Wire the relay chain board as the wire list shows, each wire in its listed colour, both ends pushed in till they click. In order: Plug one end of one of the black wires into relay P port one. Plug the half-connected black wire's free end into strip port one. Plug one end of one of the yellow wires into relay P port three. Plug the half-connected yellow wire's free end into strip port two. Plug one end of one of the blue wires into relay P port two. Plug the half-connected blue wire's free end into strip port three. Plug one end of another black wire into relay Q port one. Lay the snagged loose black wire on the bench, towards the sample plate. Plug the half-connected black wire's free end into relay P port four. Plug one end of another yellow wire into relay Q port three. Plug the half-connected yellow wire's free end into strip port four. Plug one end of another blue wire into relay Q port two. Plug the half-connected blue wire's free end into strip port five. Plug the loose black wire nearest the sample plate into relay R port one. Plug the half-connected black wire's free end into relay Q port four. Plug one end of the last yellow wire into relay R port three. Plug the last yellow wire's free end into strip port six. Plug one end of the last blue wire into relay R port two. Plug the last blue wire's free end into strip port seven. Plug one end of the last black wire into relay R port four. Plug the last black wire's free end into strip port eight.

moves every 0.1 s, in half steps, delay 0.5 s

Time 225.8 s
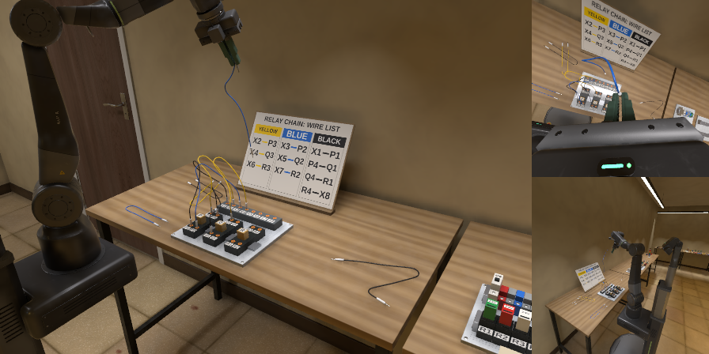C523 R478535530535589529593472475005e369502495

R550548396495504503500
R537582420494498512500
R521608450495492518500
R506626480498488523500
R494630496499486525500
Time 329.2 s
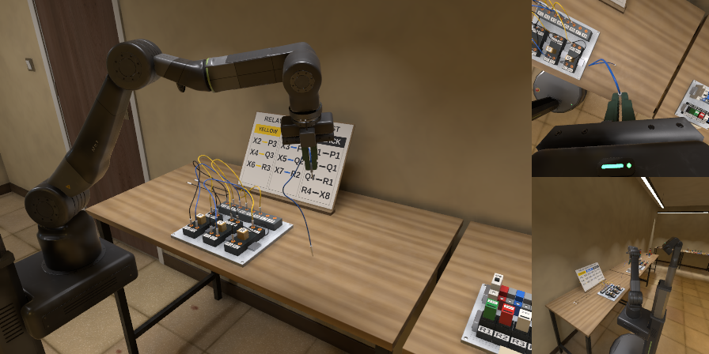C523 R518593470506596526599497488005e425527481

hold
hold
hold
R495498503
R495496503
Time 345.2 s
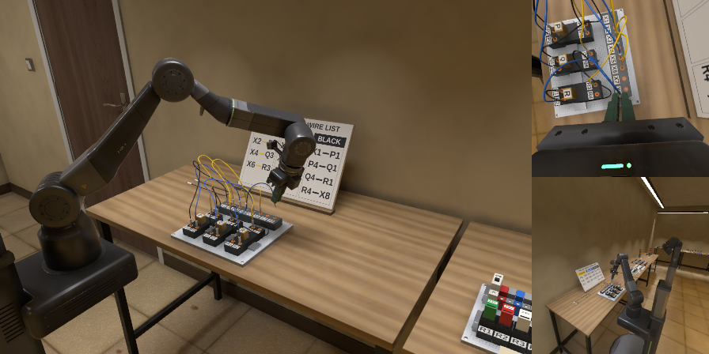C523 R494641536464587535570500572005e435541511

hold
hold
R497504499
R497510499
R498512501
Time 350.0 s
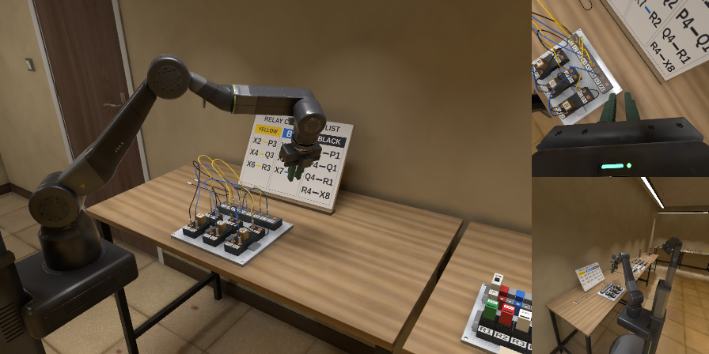C523 R511615534488592536595501531023e426530508

R417504586475556508500
R418506588477556511500
R419508587477554513500
R421508586478554515500
R419508587482556518500
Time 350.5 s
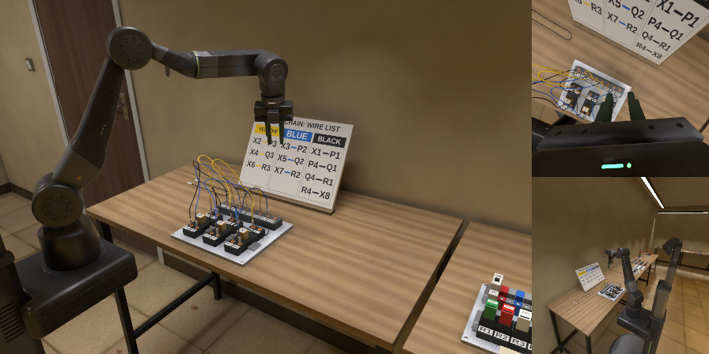C523 R495597552503599515598500480026e405518518

R421510586483556519500
R421508586483556521500
R422508588486556522500
R421508590490556525500
R421510590492554526500
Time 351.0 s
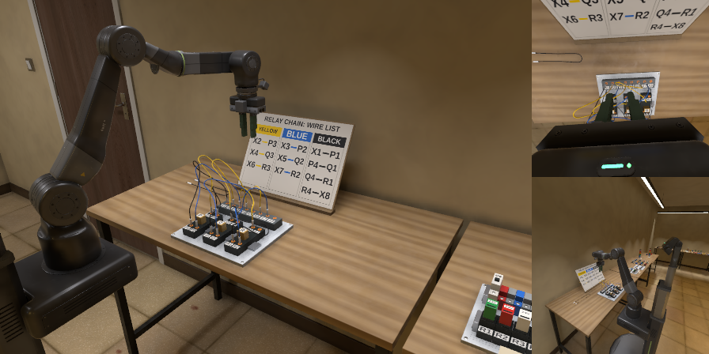C523 R473599576494600493576500435026e400521533

R422510592495554527500
R420512593497556526500
R420524593499556527500
R422540592504556527500
R433566583506554526500
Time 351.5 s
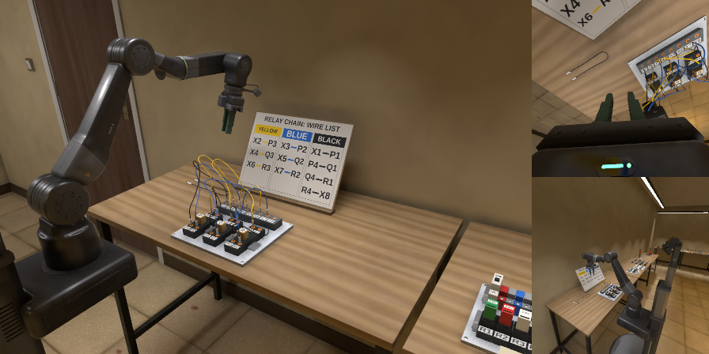C523 R452602600469594489533500406026e401531548

R446590568509552524500
R463610548510550522500
R476618533511546519500
R486614522510540517500
R490602516510532513500
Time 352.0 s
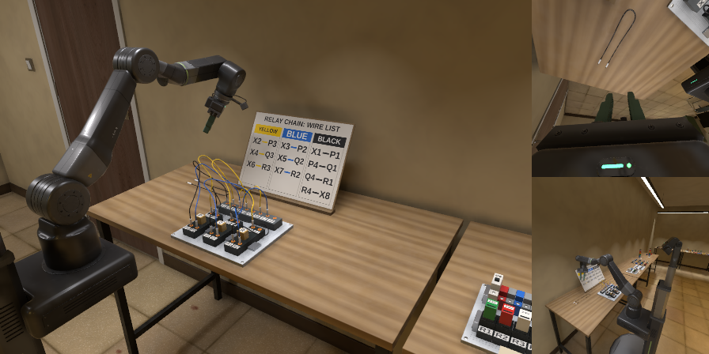C523 R431610625447584509483499401026e400536555

R493584512507520506500
R493564508503510501500
R495534504
R497510499
hold
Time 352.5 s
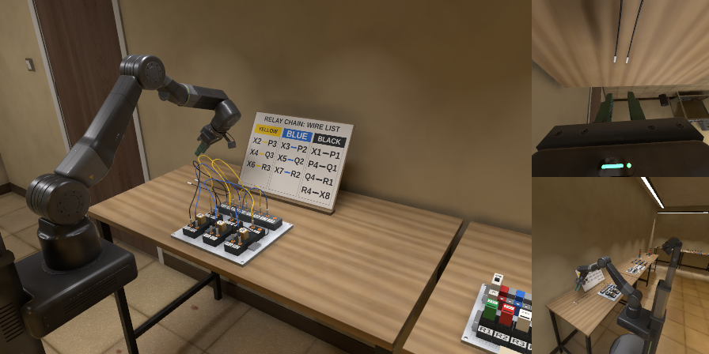C523 R423639637441572537446499416026e404543560

R501498497
R500502500500502500493
R488518508500506500500
R478536515499510498500
R475546516499510498500
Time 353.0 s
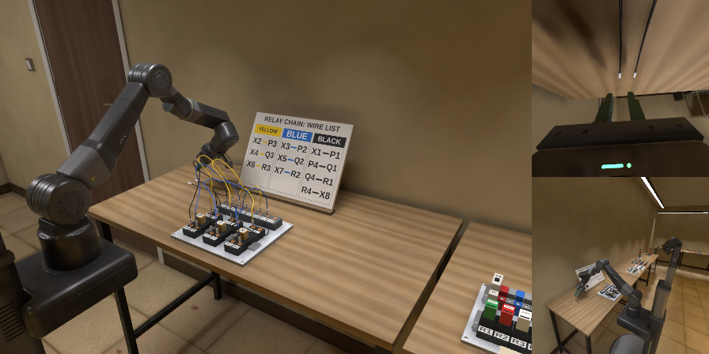C523 R421651638443570543440500420026e406547562

R477546513499508498500
R485538510500506500500
R491530504500504500500
R496520502
R497512499
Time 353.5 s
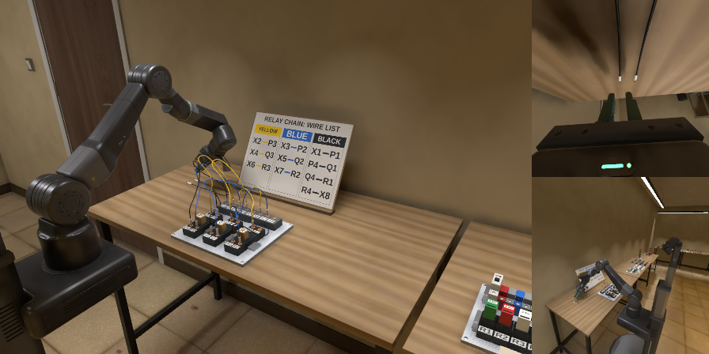C523 R419656641445570545436500423019e405550565

hold
R501500497
hold
hold
R501500497500500500481
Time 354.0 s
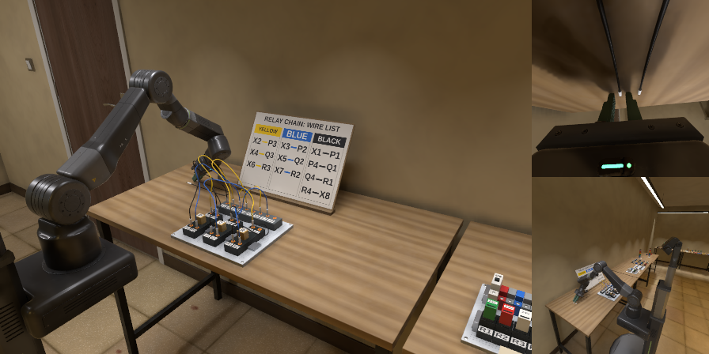C523 R416665643447571547433500425019e405554568

hold
hold
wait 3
R499496498
R499488498
R497476499
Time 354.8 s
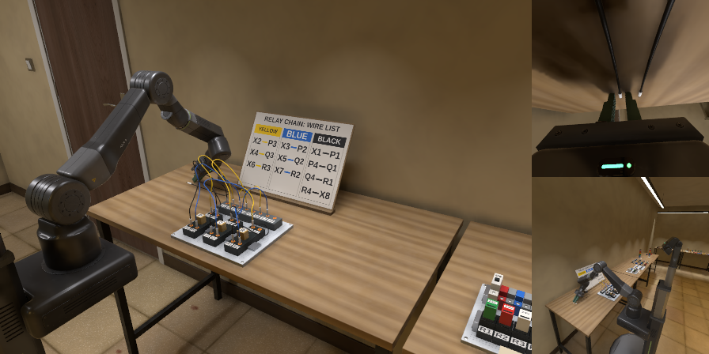C523 R416665643447570547433500425005e405554568

R497466499
R499468498
hold
R499496498
hold
hold
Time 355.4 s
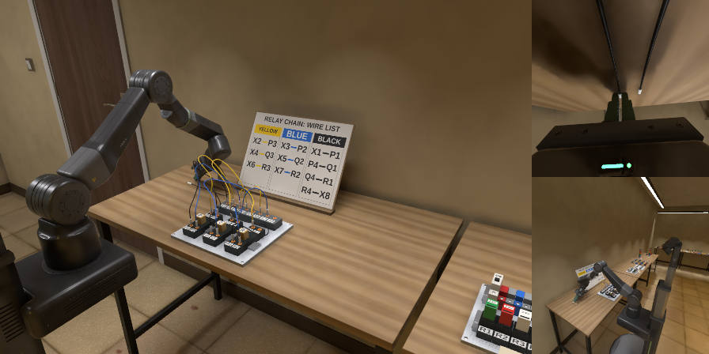C523 R416662643447571547433500425005e404551567

hold
hold
hold
R501498497
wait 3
R500470496503500496500
R501438493508498494500
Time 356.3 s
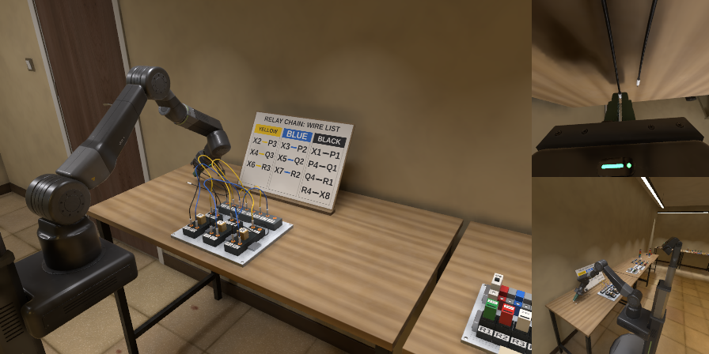C523 R416659643447571547433500425005e403550566

R501404488516492486500
R501388488521486479500
R501374488525482473500
R503370488527478472500
R503368488529476468500
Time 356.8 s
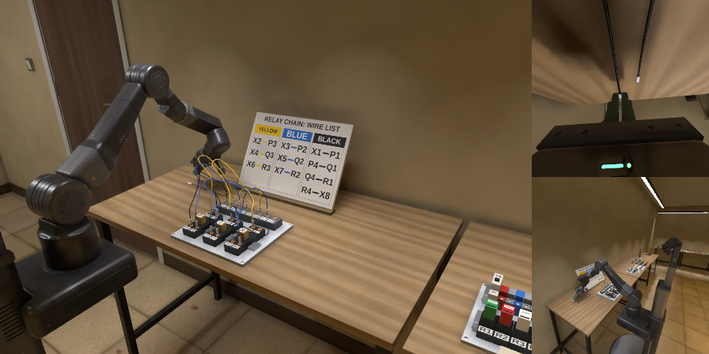C523 R416653642449570549434503425005e402545563

R502370486530476466500
R502370486530476461500
R503372488529476459500
R503372488531474459500
R503374488530474457500
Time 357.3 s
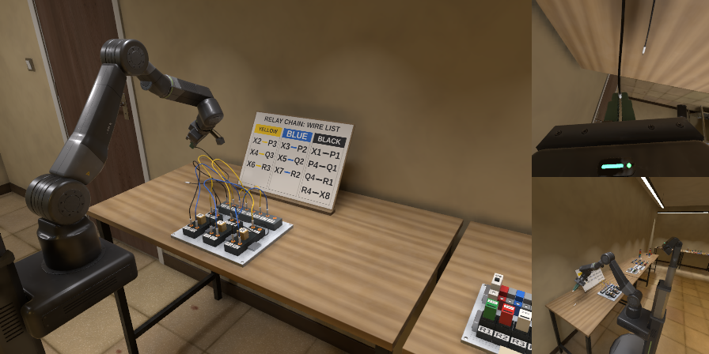C523 R417620639457570557452536420005e392525547

R505376487530474455500
R505378487530474455500
R507380486529476453500
R509382482528478451500
R517386470525480450500
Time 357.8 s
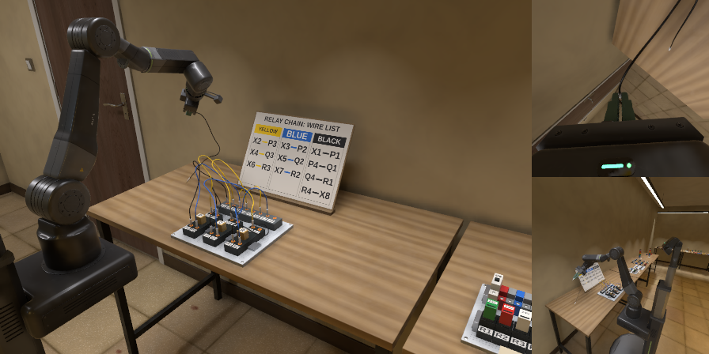C523 R418585636468566568492570429005e380512529

R529392453523484449500
R544410430518490449500
R560430412514494449500
R567458399506496451500
R571480393500498453500
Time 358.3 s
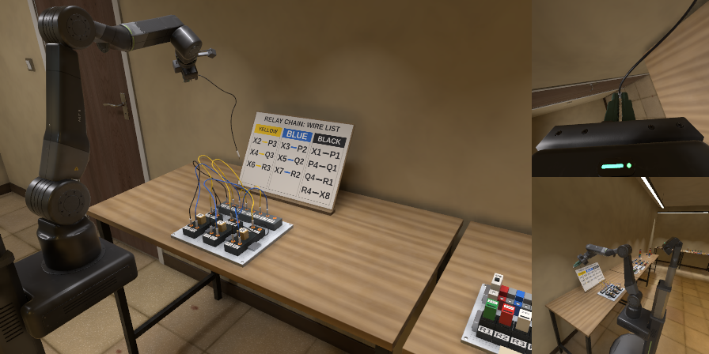C523 R421554631480559578540578452005e371505515

R574492390495500456500
R576498389492502455500
R576500389488502457500
R576500389487502458500
R576498389485502459500
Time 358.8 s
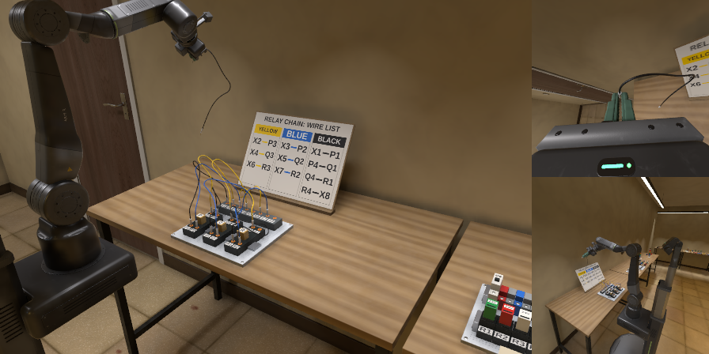C523 R437537608501555584575555463005e363502499

R576498389483502459500
R576498389481504460500
R576498389478504464500
R576498389477502465500
R577498391475502465500
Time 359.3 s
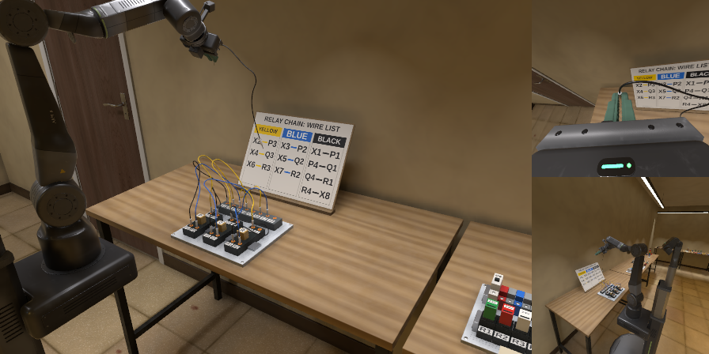C523 R458537577525558578589517459005e358501492

R577498391474504468500
R576496389475504470500
R576496389474502473500
R576496389472502473500
R576496389471504476500
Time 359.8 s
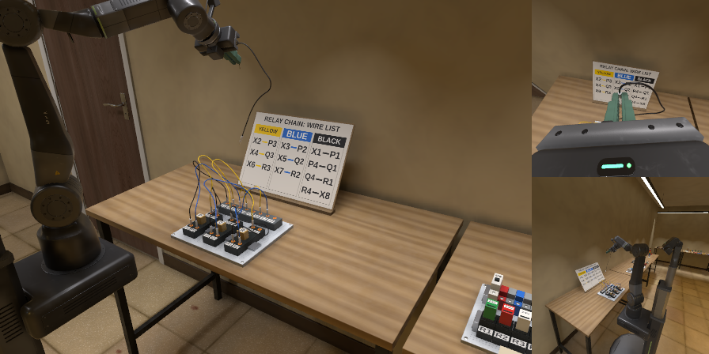C523 R478536547546559566588478458005e359501491

R576494389472504478500
R574494390473502480500
R575496392474502482500
R575496392474504482500
R573494392474504483500
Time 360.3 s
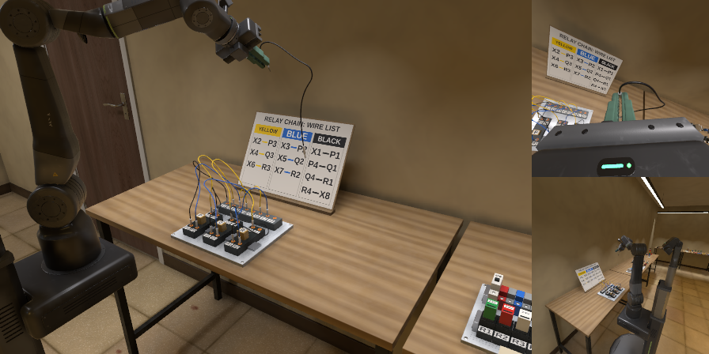C523 R498534517563560550578447466005e368502491

R567494398477504484500
R557502411480502490500
R530542451489498510500
R504586489498496532500
R493610508500496547500
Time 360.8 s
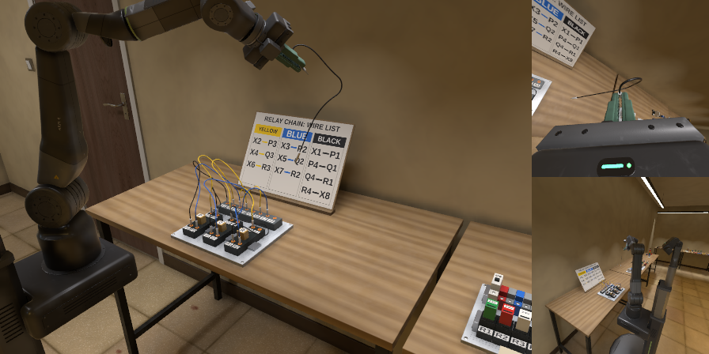C523 R519533487573559534567428481005e385505488

R490618511498496552500
R491622509496496553500
R489622510495498551500
R488620508495502551500
R488618508494504549500
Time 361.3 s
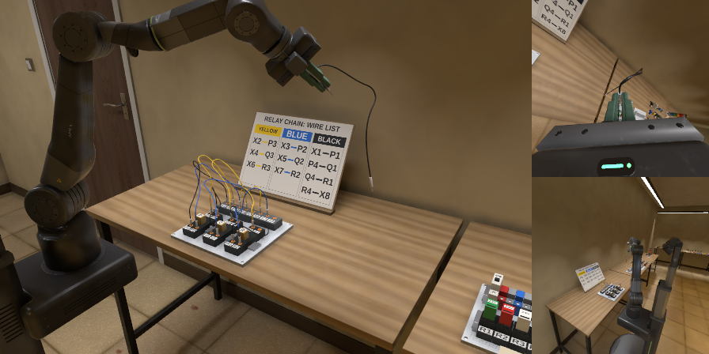C523 R526548475562573529578438489005e400511484

R490610507497504546500
R490596507499504540500
R493556503500504524500
R496518502
R496496500
